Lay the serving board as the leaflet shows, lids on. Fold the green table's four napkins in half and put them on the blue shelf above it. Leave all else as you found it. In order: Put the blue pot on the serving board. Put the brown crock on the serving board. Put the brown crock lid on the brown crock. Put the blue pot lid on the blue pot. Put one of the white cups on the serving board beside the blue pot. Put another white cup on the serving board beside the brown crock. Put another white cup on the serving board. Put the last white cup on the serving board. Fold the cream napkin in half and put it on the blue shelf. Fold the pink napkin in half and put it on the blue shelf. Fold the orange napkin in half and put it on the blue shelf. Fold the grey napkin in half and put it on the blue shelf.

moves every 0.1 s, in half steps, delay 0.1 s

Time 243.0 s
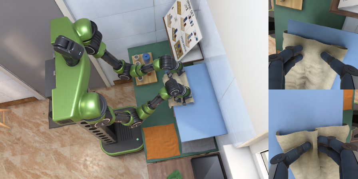C567 R534871380499600500400499490013t500487641i512517643m488517644e452863348 L526870424499600500597501525040t500525645i512468648m488469648e439862433

Li500506499m500503500
Rt500498501 Li500507499m500504500
Rt500498501i500501501m500501501 Li500506499m500505500
Rt500498501 Li500505499m500505500
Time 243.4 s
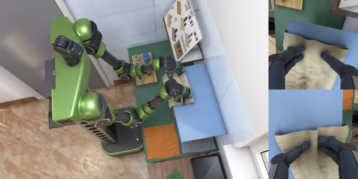C567 R534871380500600500400500490017t500484644i512518645m488518645e452863348 L526870424499600500597501525036t500525645i512474647m488471647e439862433

Rt500498501i500501501m500501501 L498508502m500505500
Lm500505500
Li500501500m500505500
Li500499500
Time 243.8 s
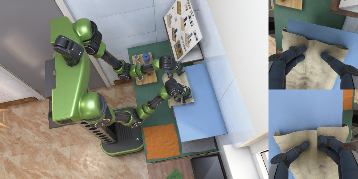C567 R534870380499600500400499490018t500483645i512519646m488518646e452863348 L526870424500600500597500525033t500525645i512477646m488474647e439862433

Lm500504500
Rt500499501
Lt500501501
Li500498501m500501501
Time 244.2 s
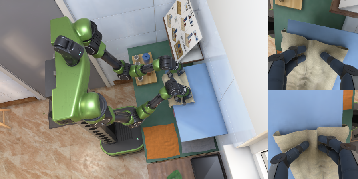C567 R534870380500600500400500490019t500483645i512519646m488518646e452863348 L526870424500600500597500525031t500525645i512477646m488478646e439863433

hold
Lm500500501
Lm500499500
hold
Rt500496500i500502500m500502500 Lm500498500
Rt500495501i500503501m500503501 L498506502i500498500
Rt500494501m500504501
R498504500i500503501m500504501 Lt500502500m500498500
Ri500502501m500503501 Lm500498501
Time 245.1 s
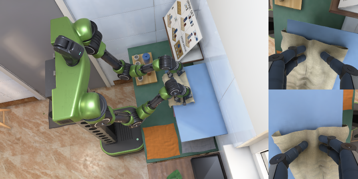C567 R534870380500600500400500490024t500479645i512520646m488520646e452863348 L526870424500600500597500525032t500525645i512475646m488477646e439863433

R498506500 Li500498501m500498501
Rt500499500m500501500 Lt500500501i500500501m500500501
Ri500500501m500500501 Lt500495499i500503500m500503500
L496508499t500488496i500508498m500508498
Rt500500501 Lt500483494i500513496m500513496
R500508500t500502500i500499500m500499500 L498506500
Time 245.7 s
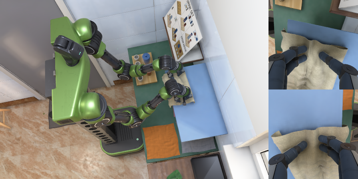C567 R534870380500600500400500490025t500478645i512520647m488520647e452863348 L526870424500600500597500525021t500518643i512480645m488481645e439863433

Rt500504499i500497499m500497499 Lt500492498i500507499
R498506500t500509497i500492498m500493498 Lt500499501i500502501m500502501
Rt500510497i500492498m500492498 L498502500t500503503i500499502m500499502
Rt500507498i500495499m500495499 L498506500t500504503i500498502m500498502
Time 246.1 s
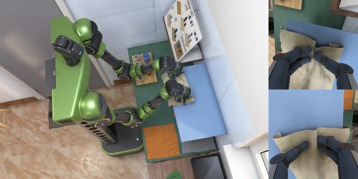C567 R534871380499600500400499490015t500483644i512515645m488516645e453863348 L526871424500600500597500525004t500509641i512488644m488489644e438863433

R498504502t500502500 Lt500504503
Rt500499501i500500501m500500501 L498506502i500497502m500497502
R500506500t500497501i500501501m500501501 Lt500504502
R500506500t500497501
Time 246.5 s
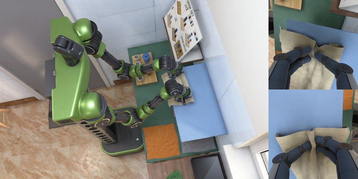C567 R534871380499600500400499490008t500487643i512512645m488512645e452863348 L526871424500600500597499525006t500511643i512488644m488489644e438863433

Rt500497501i500502501m500502501
Lt500504502
Ri500503501 L498506500t500504502i500496502m500497502
Rt500496502i500504502m500504502 Lt500506502i500495502m500495502
Rt500495502i500506502m500505502 Lt500507502i500494502m500493502
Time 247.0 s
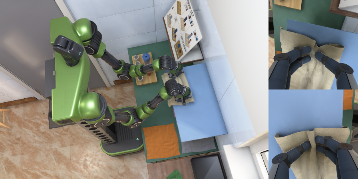C567 R534871380500600500400500490009t500486644i512512645m488512645e452863348 L526870424501600500597499525008t500512644i512487645m488488645e438863433

Rm500506502 Lt500507502
R498506500t500494502i500506502m500506502 Lt500507502i500494502m500493502
Rt500496502m500505502 Lt500505502i500496502m500495502
Rt500496502m500505502
Rt500496502 L496508501t500504502
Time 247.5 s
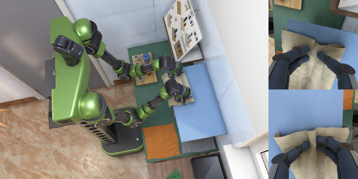C567 R534870380500600500400500490015t500484645i512516646m488515646e452863348 L526870424501600500597499525016t500517645i512484646m488484646e439863433

Ri500504502
Ri500504502m500504502 Lm500496502
Rt500495502m500504502 L498508502
Lt500504501i500497501
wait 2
Rt500496501m500504501 Li500497501
R498508500t500501500i500499500m500499500 Lt500499500i500501500m500501500
Rt500506498i500496499m500495499 L498506500t500490497i500507498m500507498
R498506500t500511495i500492497m500492497 Lt500483493i500513495m500513495
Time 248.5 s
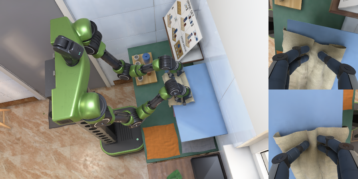C567 R534870380500600500400500490017t500483646i512517647m488517647e452863348 L526870424501600500597499525018t500519646i512483647m488484647e439863433

Rt500513495i500491497m500491497 Lt500482492i500514495m500514495
Rt500514494i500489496m500490496 Lt500482491i500515494m500515494
Rt500517491i500486494m500486494 L496502499i500513495m500513495
R496502499t500515492i500486494m500486494 Lt500485492i500513494
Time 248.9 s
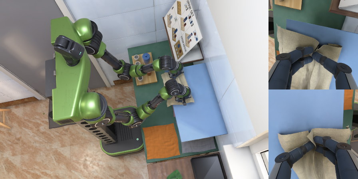C567 R534871380499600500400499490000t500494641i512509644m488508644e452863348 L526871424500600500597500525000t500506641i512493643m488493643e438863433

Rt500515492 L496504501i500513494m500513494
R498504500 Lt500484492m500513494
Li500513494
Rm500487494
